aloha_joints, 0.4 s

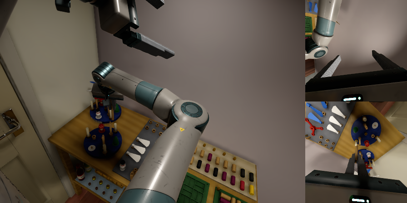R joints 91 -4 -89 93 -107 81 -119, 568 215 1053, 29 21 -94, -59 80 0, 11. L joints 135 18 -76 117 77 -94 46, 518 -38 1504, 87 -20 -44, 46 64 61, 128. Torso joints 765. Base. Camera 163 -259 1610, 66 40 -63, 60 -79 12
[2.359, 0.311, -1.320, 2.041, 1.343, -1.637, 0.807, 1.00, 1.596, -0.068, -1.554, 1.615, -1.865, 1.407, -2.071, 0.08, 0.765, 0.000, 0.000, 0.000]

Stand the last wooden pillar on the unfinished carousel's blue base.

[2.359, 0.311, -1.320, 2.038, 1.343, -1.636, 0.805, 1.00, 1.545, -0.179, -1.584, 1.638, -1.894, 1.360, -2.161, 0.00, 0.764, 0.000, 0.000, 0.000]
